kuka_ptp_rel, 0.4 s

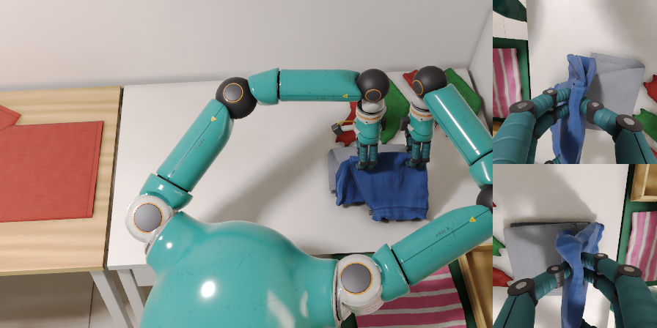R joints 139 80 -80 96 113 -109 -157, 504 -269 167, -11 -5 -99, -89 -43 12, 4, tips 0 -9 143, 12 12 145, -12 12 145. L joints 153 21 -84 63 -56 93 102, 456 -157 167, -10 -6 -99, 89 43 -12, 5, tips 0 10 143, 12 -11 145, -12 -12 146. Torso joints 265. Base. Camera -483 -234 1377, 55 22 -80, 35 -94 -2

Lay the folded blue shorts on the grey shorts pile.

R: PTP_REL {A1 -1.14, A2 -3.34, A3 -0.38, A4 -4.02, A5 -1.34, A6 0.03, A7 -1.24}
R: GRIP(0.0)
L: PTP_REL {A1 -1.70, A2 0.28, A3 -0.38, A4 -2.25, A5 -0.50, A6 0.28, A7 -2.86}
L: GRIP(0.0)
